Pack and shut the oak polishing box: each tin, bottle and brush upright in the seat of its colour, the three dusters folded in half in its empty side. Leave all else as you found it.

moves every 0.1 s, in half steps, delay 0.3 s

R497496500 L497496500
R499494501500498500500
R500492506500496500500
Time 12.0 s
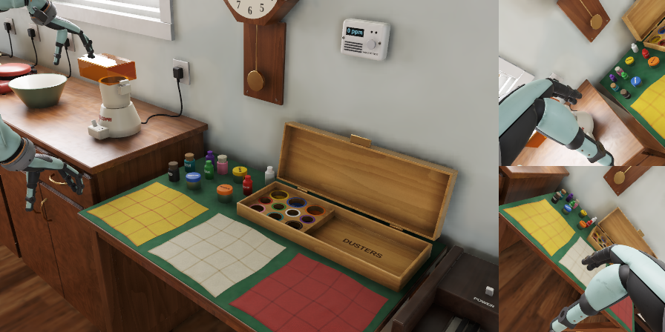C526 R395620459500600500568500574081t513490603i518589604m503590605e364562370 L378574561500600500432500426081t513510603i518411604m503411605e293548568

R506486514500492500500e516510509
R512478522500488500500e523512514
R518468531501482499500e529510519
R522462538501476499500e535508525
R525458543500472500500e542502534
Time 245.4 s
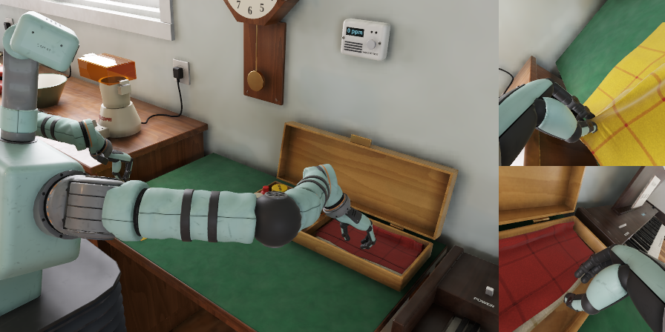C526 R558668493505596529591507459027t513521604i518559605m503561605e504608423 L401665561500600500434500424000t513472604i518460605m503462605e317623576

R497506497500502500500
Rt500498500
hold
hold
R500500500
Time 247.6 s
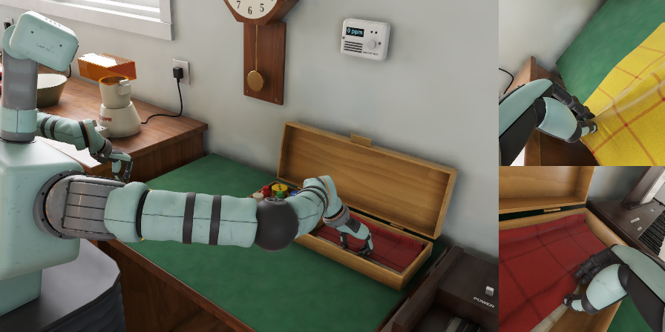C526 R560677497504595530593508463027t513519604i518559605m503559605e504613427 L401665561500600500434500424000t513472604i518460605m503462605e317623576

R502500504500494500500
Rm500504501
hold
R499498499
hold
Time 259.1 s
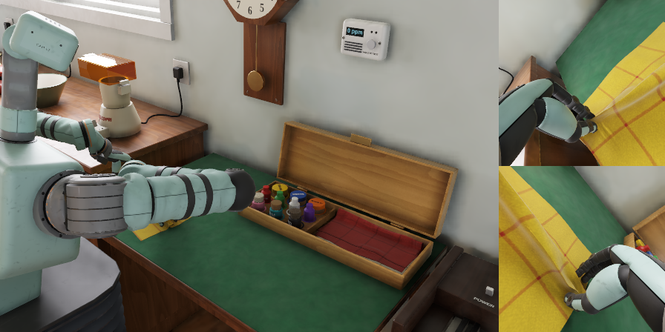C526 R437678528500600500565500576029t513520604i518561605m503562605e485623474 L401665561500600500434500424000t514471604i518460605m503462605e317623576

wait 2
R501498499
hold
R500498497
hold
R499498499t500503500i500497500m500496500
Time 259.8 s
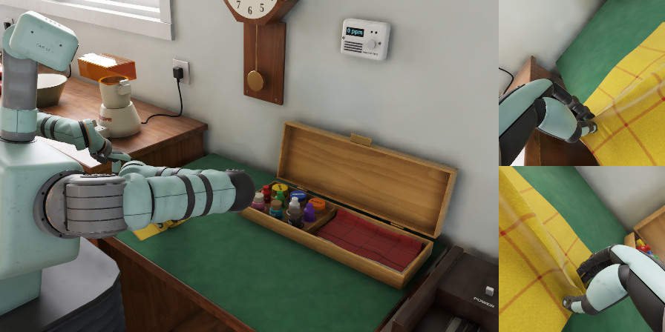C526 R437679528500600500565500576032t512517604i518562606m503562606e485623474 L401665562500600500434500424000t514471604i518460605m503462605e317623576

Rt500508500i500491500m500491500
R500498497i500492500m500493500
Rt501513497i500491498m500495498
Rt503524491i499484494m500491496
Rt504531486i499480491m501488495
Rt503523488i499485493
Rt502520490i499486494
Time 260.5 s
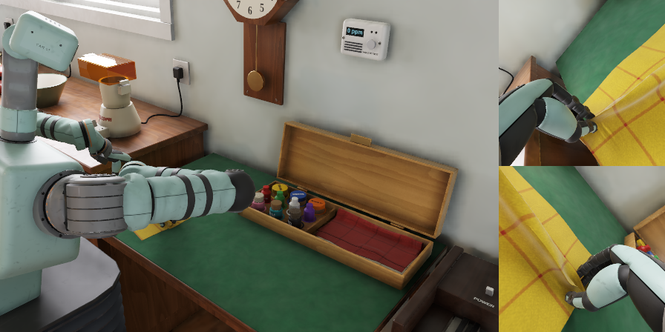C526 R437679528500600500565500576017t513525604i518553605m503555605e485623474 L401665562500600500434500424000t514471604i518460605m503462605e317623576

Ri499485493m500492497
Rt503521489i500483493
Rm500491497
hold
Rt503520491i502484493
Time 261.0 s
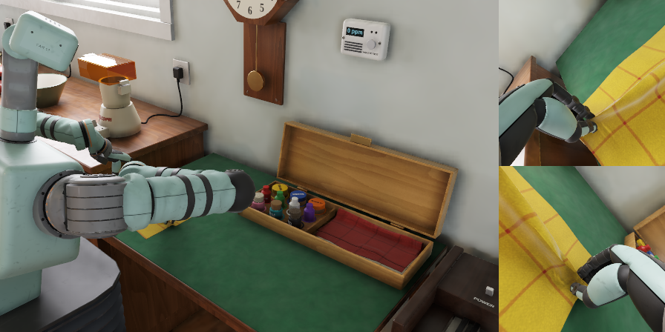C526 R437679528500600500565500576000t514536601i519548604m504549604e485623474 L401665561500600500434500424000t514471604i518460605m503462605e317623576

Rt503517493i503486495m500493498
Rt502514495i502488496m500494498
Rt500511496i500489496m500495498
R500500497t499509497i499491497m500496499
Rt499505499i500493498m500497499
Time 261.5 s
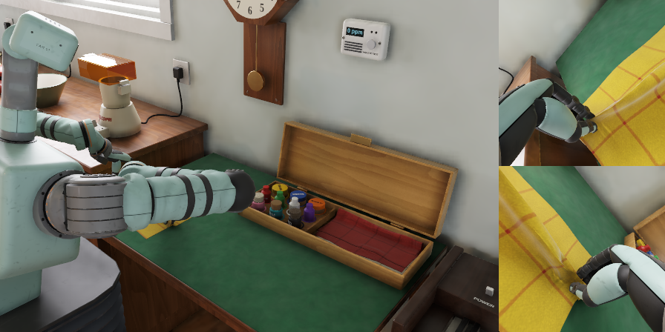C526 R437679528500600500565500576000t515535602i518548605m503548604e485623474 L401665561500600500434500424000t514471604i518460605m503462605e317623576

R498498496t499502500i500495499m500498500
R499494499t499500500i500496499
R499490499t498500500i500497499
R500488497t498499500
R500488497i500498499m501500500
R500490497t499497501i500502500m500503500
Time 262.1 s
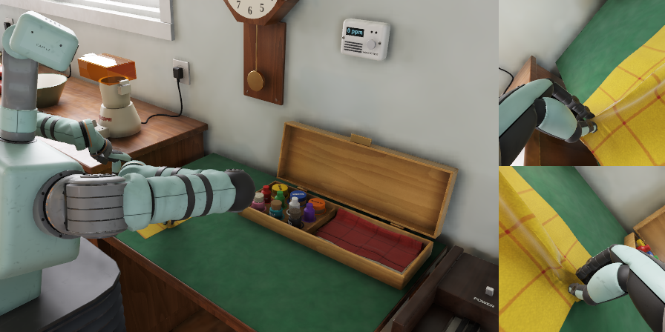C526 R437678528500600500565500576001t515534603i518548605m503547605e485623474 L401665562500600500434500424000t514471604i518460605m503462605e317623576

R500492497t499493501i500506501m500506501
Rt500489501i500511501m500510501
R500494497t500494500i500506500m500505500
Rt500491500i500508500m500508500
Ri500506500
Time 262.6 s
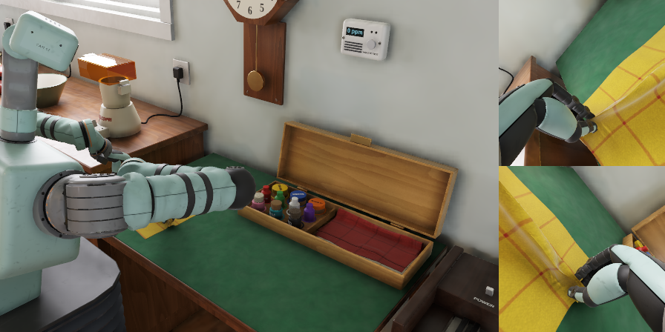C526 R437677528500600500565500576009t513529604i518550605m503551605e486622474 L401665562500600500434500424000t514471604i518460605m503462605e317623576

Ri500505500m500505500
Rt500497500
hold
hold
hold
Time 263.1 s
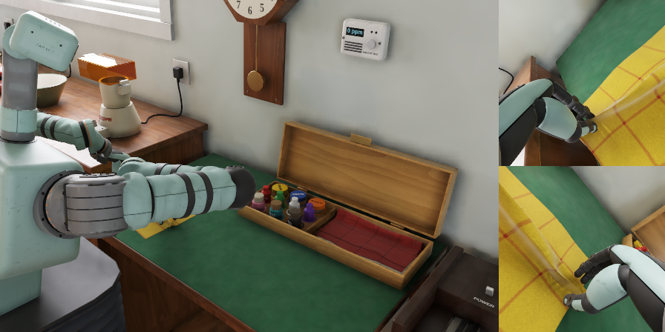C526 R437676528500600500565500576029t512519604i518560605m503560606e486621474 L401665562500600500434500424000t514471604i518460605m503462605e317623576

R500496500488500510500t500501500i500499500m500499500
R503494503475500520500t500503500i500497500m500497500
R506494503474500525500t501509499i500495499m500497499
R504496501475500523500t500502500i500498500m500498500
R503496500483500515500t501509498i500494499m500496499
Rt500498500i500501500m500500501
hold
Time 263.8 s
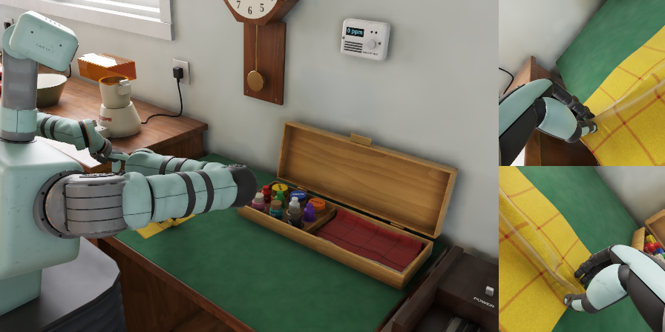C526 R437676529488598486564519574025t513521604i518558605m503558605e487620473 L401665562500600500434500424000t514471604i518460605m503462605e317623576

Rt499498501i500499501m500498500
Rt500502501m500494500
Ri500496500
Rt500505500i500494500m500495500
Rt500505500i500494500m500494500
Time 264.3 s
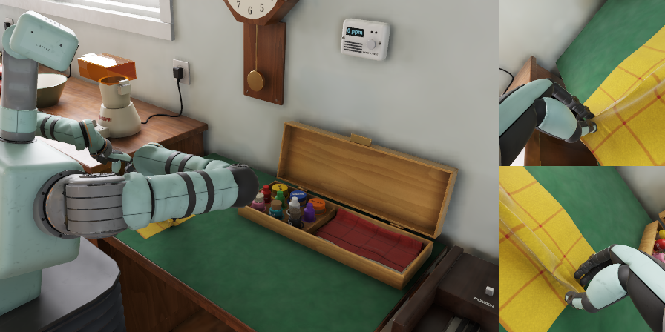C526 R437676529482596478563528572022t513523604i518557605m503557606e487620473 L401665561500600500434500424000t514471604i518460605m503462605e317623576

Rt500505500i500495500m500494500
Rt500505500i500494500m500494500
Rt500505500i500494500m500494500
Rt500505500i500494500m500494500
Rt500505500i500493499m500494500
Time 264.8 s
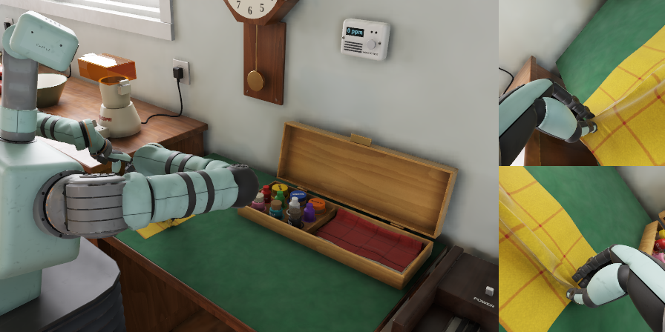C526 R437676529482596478563528572007t513529605i518549606m503548606e487620473 L401665562500600500434500424000t514471604i518460605m503462605e317623576

Rt500507500i500492498m500494499
Rt500510498i499493498m501495498
Rt502524490i498484493m501490494
Rt504537482i496477488m502486492
Rt505542479i496474485m502485491
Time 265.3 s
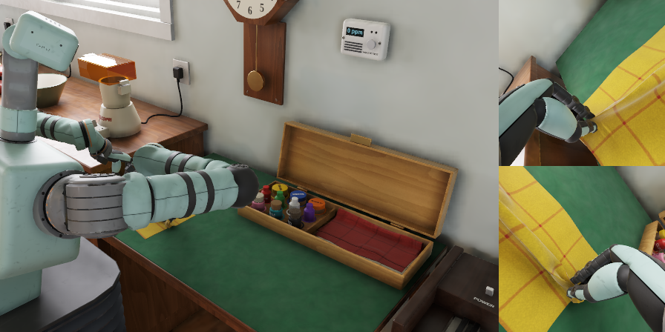C526 R437676529482596478563528572000t513530606i518544606m503542607e487620473 L401665562500600500434500424000t514471604i518460605m503462605e317623576

hold
hold
hold
Ri495476486
hold
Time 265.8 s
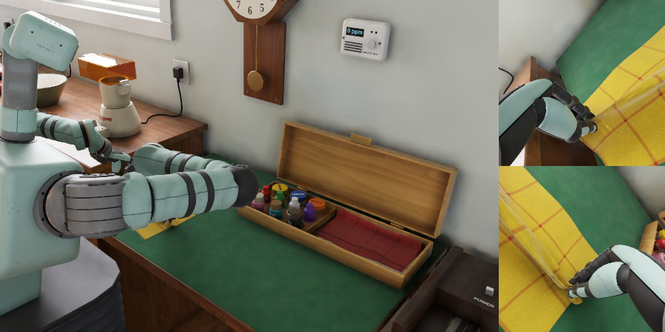C526 R437676529482596478563528572000t511532606i519542605m503541607e487620473 L401665561500600500434500424000t514471604i518460605m503462605e317623576

hold
R500494497 L500494497e501518496
R500490497503500500500 L501492499e500532492
R500486497506500497500 L501490499e503526494
R501480496505500494500 L503486497e507512498
R501474496507500493500 L503480497e508508500
R503468497508500494500 L506476497e511514500
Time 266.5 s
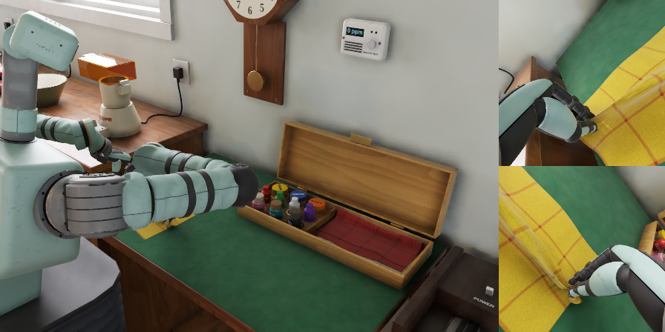C526 R437675529482596479563528573000t511532606i519541605m503541607e487619473 L401665562500600500434500425000t514471604i518460605m503462605e317626575

R503468497510500493500 L504476496e515526495
R503466497508500491500 L504476496e517532494
R501466496508500491500 L504476496e518528495
R501466496510500493500 L504476496e518518498
R503466497510500493500 L507474496e520504502
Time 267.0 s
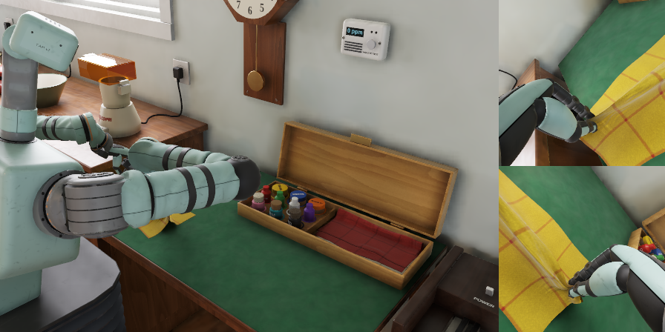C526 R438669529488598486564518574000t511532606i519541605m503542607e488614473 L402660562500600500434500424000t514471604i518460605m503462605e319630575

R506466497508500491500 L507474496
R507468496507500493500 L507478496
R505468494507500496500 L510478495
R507468496507500496500 L511478497
R511468497505500494500 L511478497
